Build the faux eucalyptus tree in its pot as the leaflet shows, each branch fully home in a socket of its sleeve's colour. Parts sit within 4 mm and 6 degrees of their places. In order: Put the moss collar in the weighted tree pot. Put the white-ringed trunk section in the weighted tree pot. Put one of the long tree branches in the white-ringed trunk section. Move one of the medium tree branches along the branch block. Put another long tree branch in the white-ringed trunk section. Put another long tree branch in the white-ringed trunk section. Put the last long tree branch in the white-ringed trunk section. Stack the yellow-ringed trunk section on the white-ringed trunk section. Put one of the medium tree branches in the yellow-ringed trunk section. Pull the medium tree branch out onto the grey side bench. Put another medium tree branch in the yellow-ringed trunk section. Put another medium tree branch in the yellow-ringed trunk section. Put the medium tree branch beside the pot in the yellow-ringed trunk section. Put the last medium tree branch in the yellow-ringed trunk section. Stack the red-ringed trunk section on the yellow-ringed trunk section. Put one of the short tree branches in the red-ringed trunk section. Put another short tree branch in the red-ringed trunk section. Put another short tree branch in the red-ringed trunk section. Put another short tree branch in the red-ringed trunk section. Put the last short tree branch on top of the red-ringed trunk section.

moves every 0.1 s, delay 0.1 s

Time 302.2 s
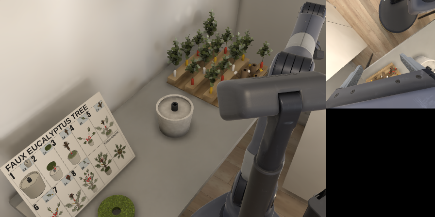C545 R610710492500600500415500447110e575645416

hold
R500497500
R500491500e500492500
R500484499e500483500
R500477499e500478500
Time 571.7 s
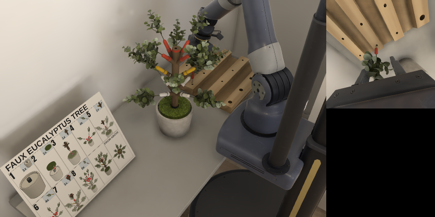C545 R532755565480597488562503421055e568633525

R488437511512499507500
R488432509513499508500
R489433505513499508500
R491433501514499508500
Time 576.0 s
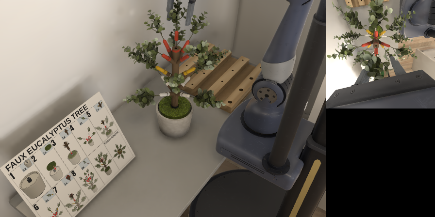C545 R512667508489597479588499452055e591617478

R500504499
R500503500
R500503501
R500504501
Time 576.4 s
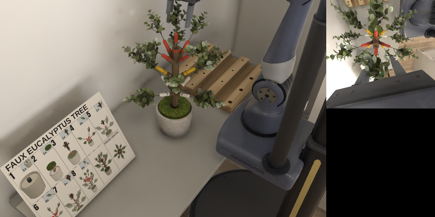C545 R512669508489597479588499452055e591617478

R500505500
R501505500
R501505500
R501505500
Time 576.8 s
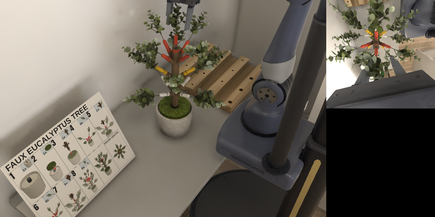C545 R512671508489597479588499452055e591617478

R500506500
R500506501
R501505501
R501504500
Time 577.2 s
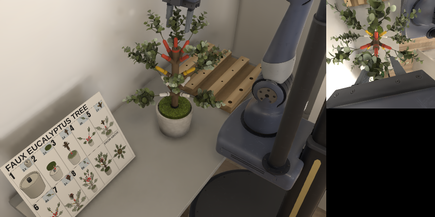C545 R512673508489597479588499452055e591617478

R501504500
R500504500
R500503500
R501500500
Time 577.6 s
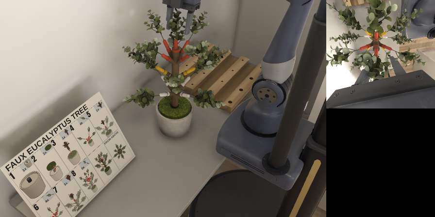C545 R512675508489597479588499452055e591617478

hold
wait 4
R500500500500500500537
hold
hold
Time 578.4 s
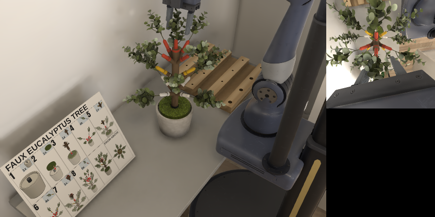C545 R512675508489597479588499452066e591617478

hold
hold
hold
hold
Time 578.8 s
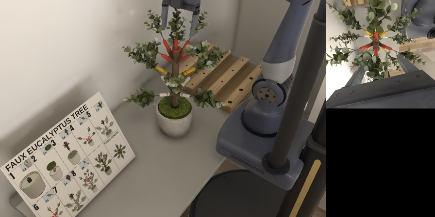C545 R512675508489597479588499452092e591617478

hold
R501497501
R502491503
R503482505
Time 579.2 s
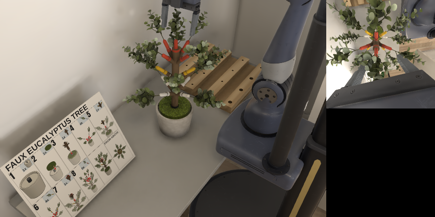C545 R512674508489597479588499452092e591617478

R504468507
R507459507
R516457503501500502500
R526462496502500503500
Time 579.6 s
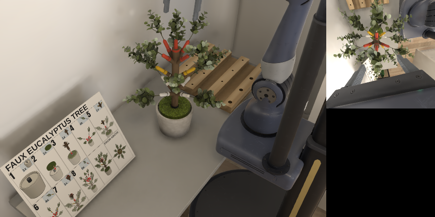C545 R516657510488597480588501452092e592617478

R535475487502500503500
R537490484
R530504487499500498500
R518512493498500496500
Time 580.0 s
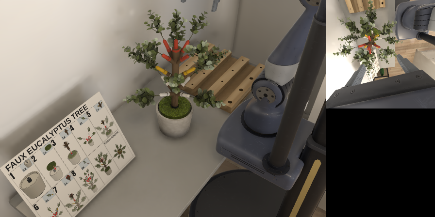C545 R530652504486597481587503452092e604619469

R508510498498500497500
R504504500
R502501500
hold
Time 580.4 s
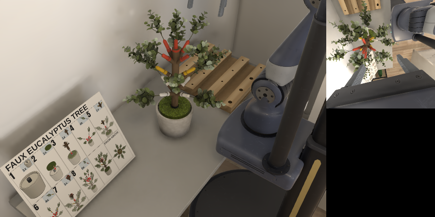C545 R532655504489597479588500452092e605619468

hold
hold
hold
hold
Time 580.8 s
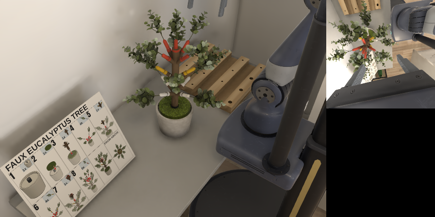C545 R532655503489597479588500452092e605619468

hold
hold
hold
hold
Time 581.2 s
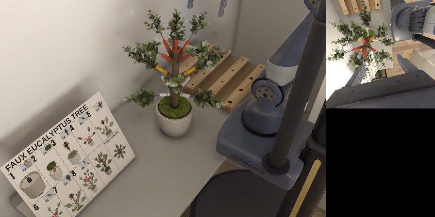C545 R532654503489597479588500452092e605619468

done
